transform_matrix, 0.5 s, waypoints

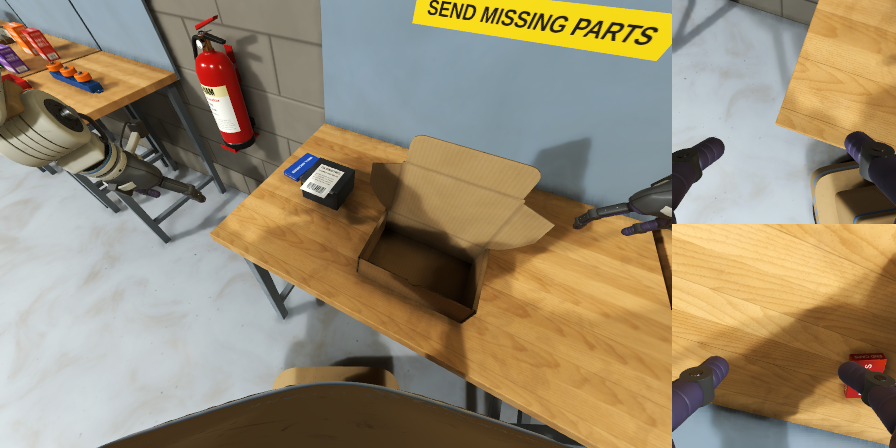R 405 -558 138, 25 -5 -97, 18 98 0, 75, tips 0 -46 146, 0 46 147. L 458 330 179, 42 -6 -91, -13 -99 0, 83, tips 0 50 147, 0 -50 147. Base. Head 0 53. Camera 96 -3 558, 60 0 -80, 0 -100 0
right matrix: -0.951 0.177 0.252 0.405 0.171 0.984 -0.047 -0.558 -0.256 -0.002 -0.967 0.138; gripper: 0.075; thumb: 0.000 -0.046 0.146; index: 0.000 0.046 0.147
left matrix: 0.898 -0.132 0.420 0.458 -0.119 -0.991 -0.057 0.330 0.424 0.001 -0.906 0.179; gripper: 0.083; thumb: 0.000 0.050 0.147; index: 0.000 -0.050 0.147
base: 0.000 0.000 0.000
head: 0.001 0.918

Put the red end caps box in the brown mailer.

right matrix: -0.951 0.178 0.252 0.405 0.172 0.984 -0.047 -0.558 -0.256 -0.001 -0.967 0.138; gripper: 0.076
left matrix: 0.898 -0.132 0.419 0.458 -0.118 -0.991 -0.058 0.330 0.423 0.002 -0.906 0.179
base: 0.017 -0.058 0.072
